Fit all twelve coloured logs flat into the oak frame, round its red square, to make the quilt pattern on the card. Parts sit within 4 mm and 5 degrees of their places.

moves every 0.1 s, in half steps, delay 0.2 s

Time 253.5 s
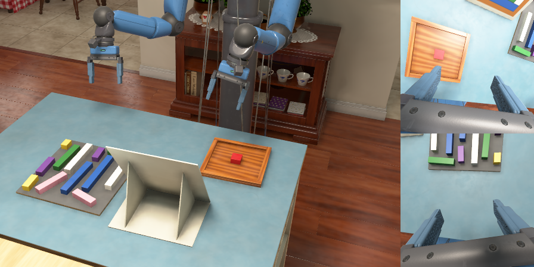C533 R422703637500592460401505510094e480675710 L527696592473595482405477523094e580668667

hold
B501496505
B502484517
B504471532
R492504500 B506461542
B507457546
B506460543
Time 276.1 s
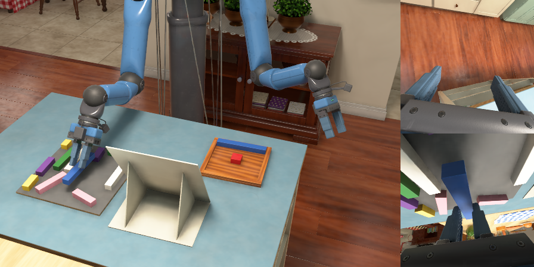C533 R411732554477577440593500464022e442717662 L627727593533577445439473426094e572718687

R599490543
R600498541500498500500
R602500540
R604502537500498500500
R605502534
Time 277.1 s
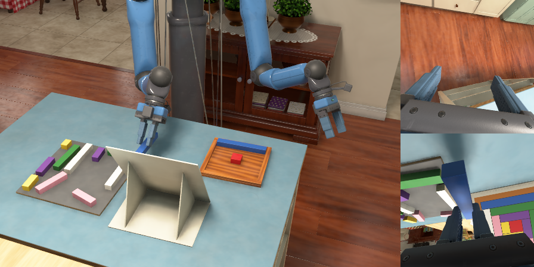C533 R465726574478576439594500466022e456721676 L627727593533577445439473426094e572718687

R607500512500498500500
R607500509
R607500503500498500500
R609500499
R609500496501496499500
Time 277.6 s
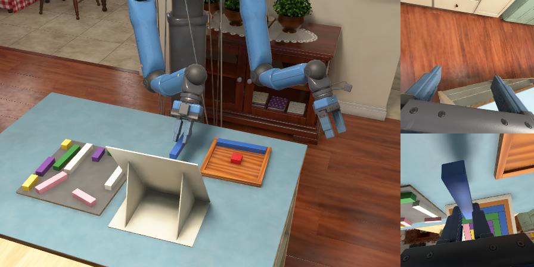C533 R495726578479576439595500468022e466719672 L627727593533577445439473426094e572718687

R608498495
R608498492
R606498488499498499500
R608500486
R606506485
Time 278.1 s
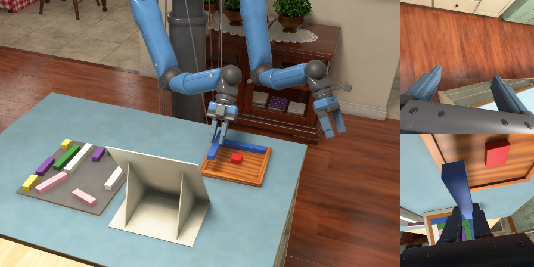C533 R525727577480577439595501469022e483712664 L627727593533577445439473426094e572718687

R602514483501496499500
R585526486
R564536490
R535536493499498499500
R514528497
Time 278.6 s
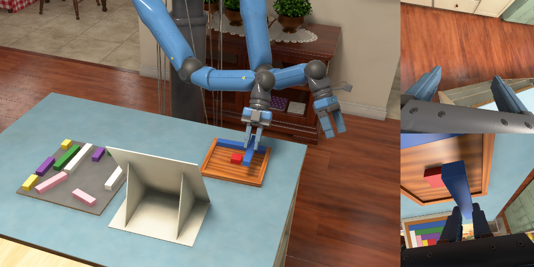C533 R554731573481577439596501471022e503696656 L627727593533577445439473426094e572718687

R501516499
R499504499
hold
R500500500
hold
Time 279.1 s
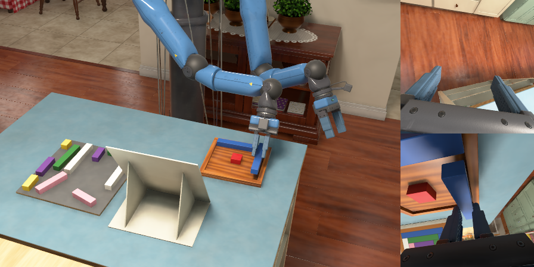C533 R557736572482577438596500472022e504695656 L627727593533577445439473426094e572718687

R499504499
R499508499
R497512500
R499512501
R500512503
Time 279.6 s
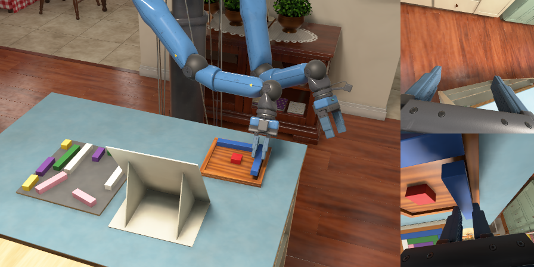C533 R557738572482577438596500472022e504695656 L627727593533577445439473426094e572718687

R503512503
R503514503
R503514500
R503512500501500499500
R503510500501500499513
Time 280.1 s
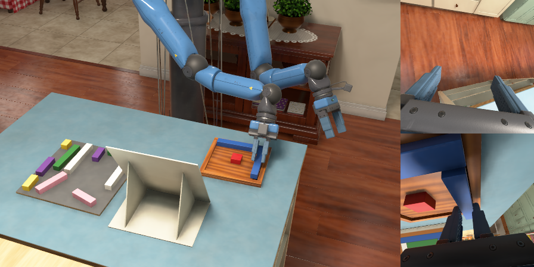C533 R558742572482576438596500472022e504695656 L627727593533577445439473426094e572718687

hold
hold
R500500500
hold
hold
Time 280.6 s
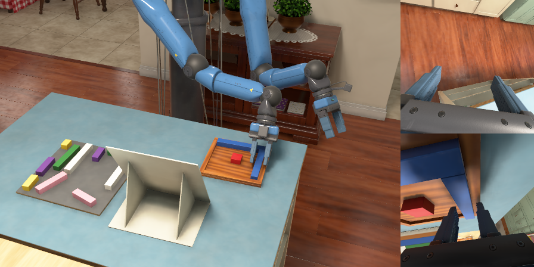C533 R558743572482577439596500472035e504694655 L627727593533577445439473426094e572718687

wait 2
R499482501
R494464500
R475452500
R450448501
R424458502
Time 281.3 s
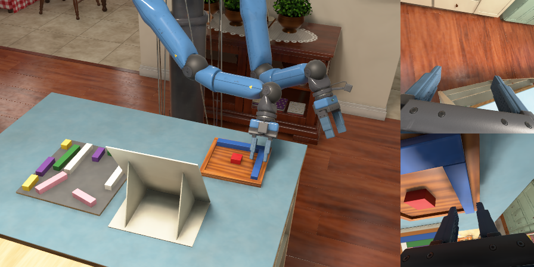C533 R557738572482577439596500472035e504695656 L627727593533577445439473426094e572718687

R401474502
R393488502501502501500
R391496501
R391500501
R391502504
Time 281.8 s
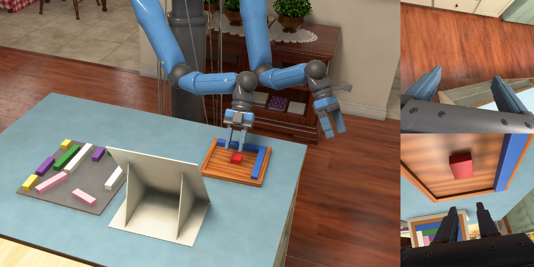C533 R533730573482577439596500472035e489707660 L627727593533577445439473426094e572718687

R391500504500502500500
R393500502
R393500502
R393500502
R393500502501502501500
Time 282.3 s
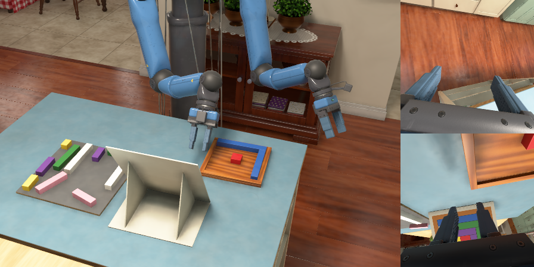C533 R503730573482578439596499471035e472716667 L627727593533577445439473426094e572718687

R394500504
R394500504
R394500504
R393498502500502500500
R393498502
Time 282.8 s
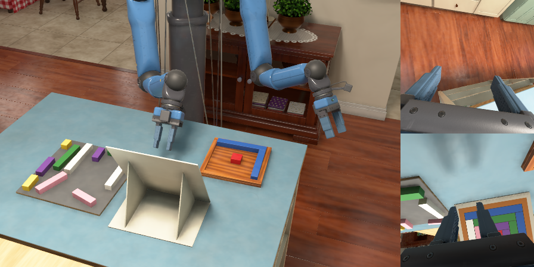C533 R474730574482578440596500471035e459721675 L627727593533577445439473426094e572718687

R395500502
R395500502
R394500504501502501500
R393500502
R393500502
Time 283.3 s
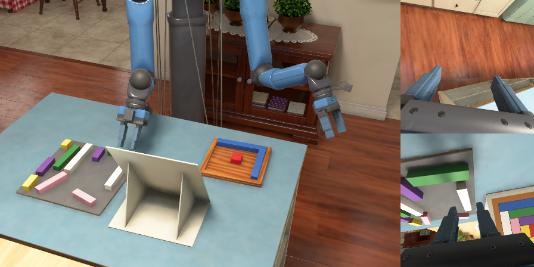C533 R444730575482578441595500470035e452722680 L627727593533577445439473426094e572718687

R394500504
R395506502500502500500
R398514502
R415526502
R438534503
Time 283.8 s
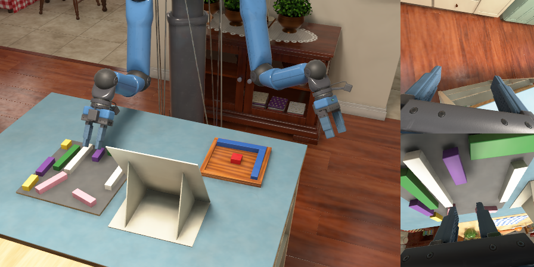C533 R415732575481579441595500469035e447722679 L627727593533577445439473426094e572718687

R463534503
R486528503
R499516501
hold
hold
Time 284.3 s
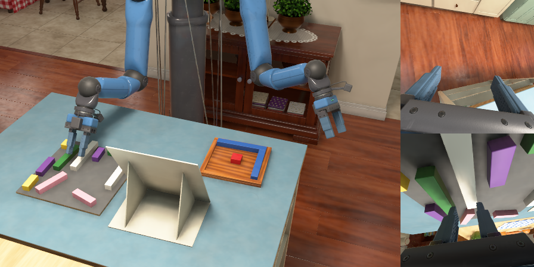C533 R403740576481579441595500469035e444722679 L627727593533577445439473426094e572718687

hold
R503490503
R507482507
R518488518
R525498528
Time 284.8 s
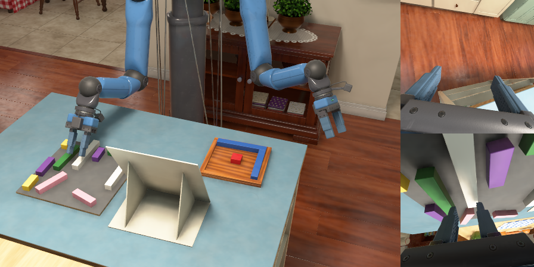C533 R403739576481579441595500469035e444722679 L627727593533577445439473426094e572718687

R521508524
R513514513
hold
hold
hold
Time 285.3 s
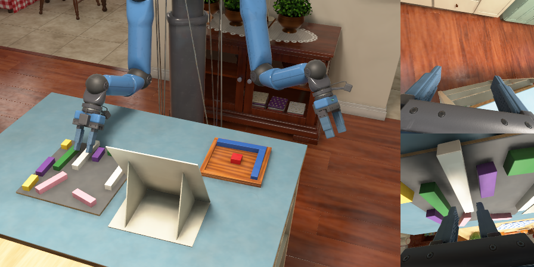C533 R408740581481579441595500469035e447723685 L627727593533577445439473426094e572718687

R500500500
hold
R500504500
R500510500
R500514500
R500514500
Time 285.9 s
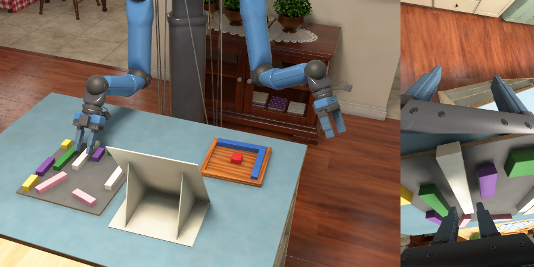C533 R408740581481579441595500469035e447723685 L627727593533577445439473426094e572718687

R500512500
R500508500
hold
hold
R500500503501500499482
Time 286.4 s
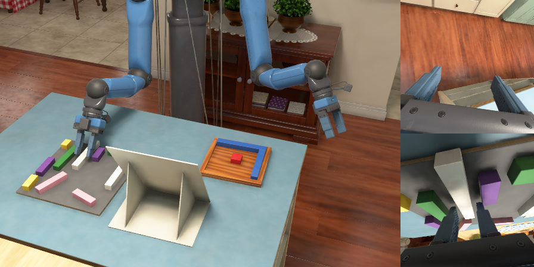C533 R408744581481579441595500469035e447723686 L627727593533577445439473426094e572718687

hold
R500498500
hold
hold
hold
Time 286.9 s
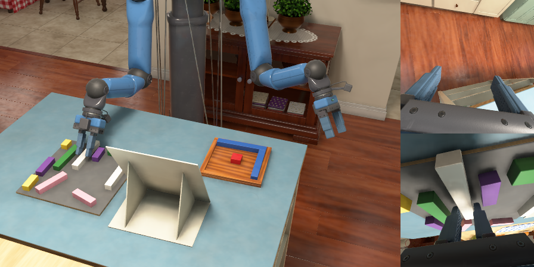C533 R408744581481579442595500469023e447723686 L627727593533577445439473426094e572718687

R500496500
R500482500
R503464500499498501500
R517444497500494500500
R535432493500488500500
R565442489500476500500
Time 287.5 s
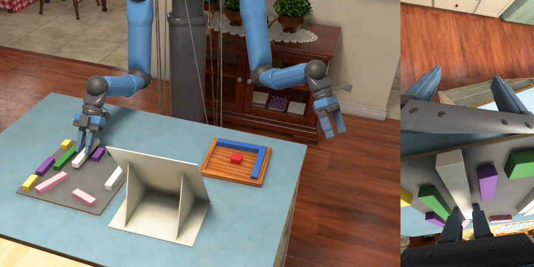C533 R409738581481579441595500470022e447722684 L627727593533577445439473426094e572718687

R595460485500466500500
R606478482500462500500
R608490484500462500500
R608496484501462499500
R608500484501462499500
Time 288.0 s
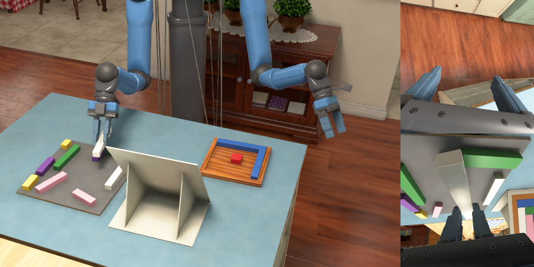C533 R428727578495579439600501493022e447722681 L627727593533577445439473426094e572718687

R608502484499462499500
R606500485499462499500
R608498486500460500500
R608500486501460499500
R608500486501462499500
